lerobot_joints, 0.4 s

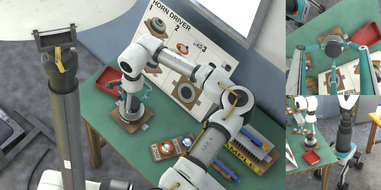R joints 104 32 -99 97 -86 84 -114, 530 -47 93, 1 0 -100, 100 -2 1, 51, tips 0 -32 199, 27 15 199, -28 18 199. Torso joints 247. Camera -304 -195 1630, 50 6 -87, 19 -98 3
{"j1.pos": 103.6, "j2.pos": 31.7, "j3.pos": -98.9, "j4.pos": 96.8, "j5.pos": -86.3, "j6.pos": 83.7, "j7.pos": -114.2, "grip.pos": 29, "thumb_x.pos": 0.0, "thumb_y.pos": -32.0, "thumb_z.pos": 198.6, "index_x.pos": 27.0, "index_y.pos": 14.9, "index_z.pos": 198.8, "middle_x.pos": -27.8, "middle_y.pos": 18.1, "middle_z.pos": 199.4, "t1.pos": 246.5}

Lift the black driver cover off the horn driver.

{"j1.pos": 106.0, "j2.pos": 21.1, "j3.pos": -99.1, "j4.pos": 88.7, "j5.pos": -82.5, "j6.pos": 84.4, "j7.pos": -67.8, "grip.pos": 21, "thumb_x.pos": 0.0, "thumb_y.pos": -8.0, "thumb_z.pos": 192.6, "index_x.pos": -3.0, "index_y.pos": -1.1, "index_z.pos": 188.8, "middle_x.pos": 1.3, "middle_y.pos": -4.5, "middle_z.pos": 187.4, "t1.pos": 246.1}
